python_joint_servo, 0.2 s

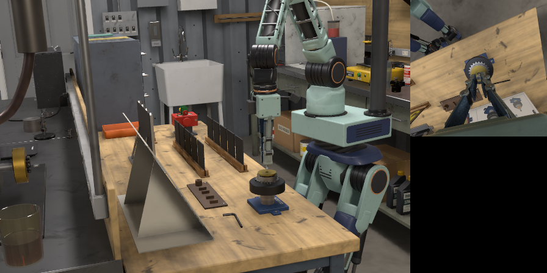R joints -10 27 23 106 -14 49 -120, 444 221 989, 0 0 -100, 35 94 0, 12. Torso joints 391. Base. Camera 1286 1398 1419, -47 -85 -24, -87 49 -5
arm.servo_j([-0.174, 0.475, 0.396, 1.852, -0.236, 0.863, -2.096])
arm.gripper.move(0.012)
torso.move(0.391)
base.move(0.000, 0.000, 0.000)

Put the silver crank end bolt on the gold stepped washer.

arm.servo_j([-0.175, 0.484, 0.393, 1.855, -0.241, 0.852, -2.094])
arm.gripper.move(0.000)
